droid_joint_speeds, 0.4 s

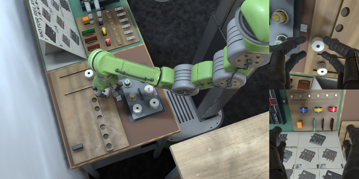R joints 22 -32 86 62 113 156 1, 415 -331 208, 0 0 -100, 0 100 0, 126, tips 18 -74 147, 18 74 147, -18 74 147, -18 -74 147. L joints -26 1 31 79 122 144 -22, 456 14 99, -1 1 -100, 99 16 0, 33, tips 19 25 147, 18 -24 146, -18 -25 147, -18 25 146. Torso joints 784. Base. Camera 513 488 1261, -13 -35 -93, -94 33 1

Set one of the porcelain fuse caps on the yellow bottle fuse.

[0.00, -0.01, 0.00, 0.01, 0.00, 0.00, 0.00, 0.00, 0.000, 0.000, 0.000, 0.000, 0.000, 0.000, 0.000, 0.000, 0.000, 0.000, 0.000, 0.000, -0.05, 0.29, -0.40, -0.06, 0.25, -0.33, 1.21, 0.74, 0.000, 0.000, 0.000, 0.000, 0.000, 0.000, 0.000, 0.000, 0.000, 0.000, 0.000, 0.000, 0.000, 0.000, 0.000, 0.000]
